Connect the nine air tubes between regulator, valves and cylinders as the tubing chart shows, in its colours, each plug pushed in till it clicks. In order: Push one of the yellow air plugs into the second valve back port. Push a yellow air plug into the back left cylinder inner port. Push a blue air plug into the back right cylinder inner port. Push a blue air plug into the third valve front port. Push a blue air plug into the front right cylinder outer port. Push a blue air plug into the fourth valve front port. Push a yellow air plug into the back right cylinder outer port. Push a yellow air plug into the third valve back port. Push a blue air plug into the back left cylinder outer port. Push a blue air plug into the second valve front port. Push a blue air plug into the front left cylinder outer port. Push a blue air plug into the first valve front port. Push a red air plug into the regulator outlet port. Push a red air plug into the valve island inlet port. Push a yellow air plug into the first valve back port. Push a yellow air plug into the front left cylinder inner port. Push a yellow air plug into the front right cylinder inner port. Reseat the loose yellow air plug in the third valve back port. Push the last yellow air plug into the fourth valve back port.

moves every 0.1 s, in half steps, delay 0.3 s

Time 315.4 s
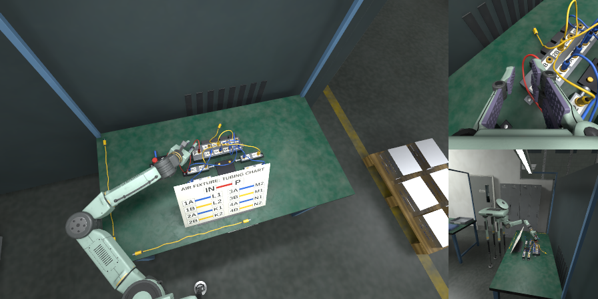C564 R469765386534556576584518449027e378739283

R471448552544506517500e495494493
R472442547545508521500e495494493
R475442541547510525500e494492492
R478446534546512529500e495494493
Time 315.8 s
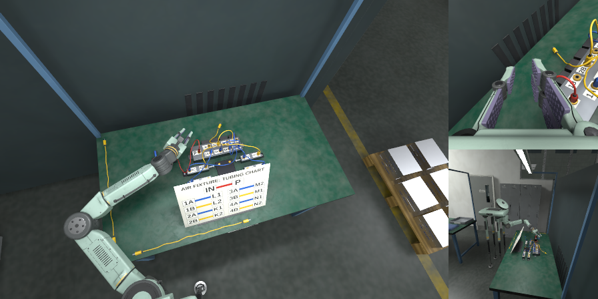C564 R463755398532536588580539455027e377738282

R482452527545516534500e494496492
R488460516542518540500e494494492
R491472511541520544500e494494492
R496486505537524548500e495494493
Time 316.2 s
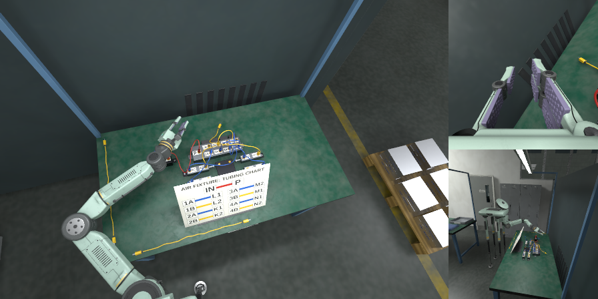C564 R459745405534515593568564464027e376736281

R496506502532524554500e494492489
R491522498530524560500
R487538494523524562500
R476558495519522567500
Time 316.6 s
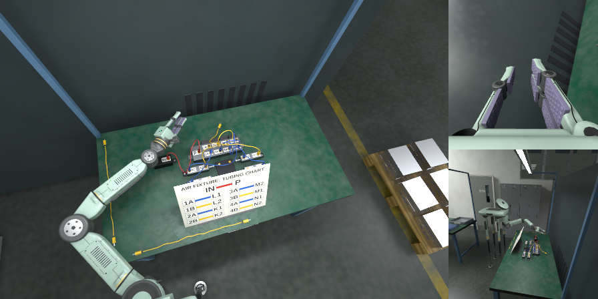C564 R457740407546503589537590478027e375734280

R466570494513520570500e498484493
R450584496506518572500
R428596498501516578500
R409598498498512575500e498486493
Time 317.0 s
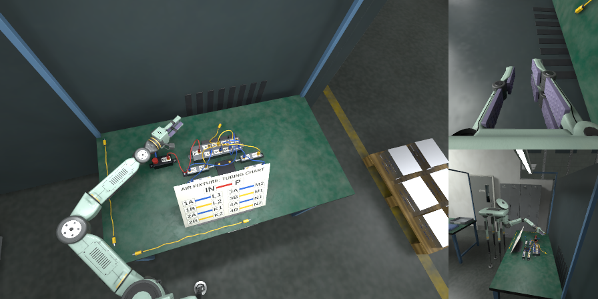C564 R453749406557513581490599492027e374732278

R398592496495508573500e497488492
R384584497492502573500e498484490
R372574498491498572500e501482493
R364562495491496569500e500488494
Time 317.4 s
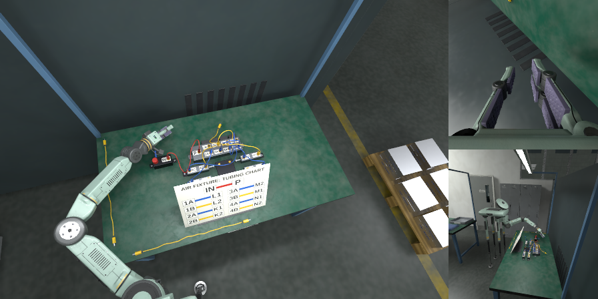C564 R435771405548545575435576496027e373729275

R353552492489494567500e498490493
R356536489489492562500e500486494
R359522489490490557500e501486496
R366510487491488553500e501488496
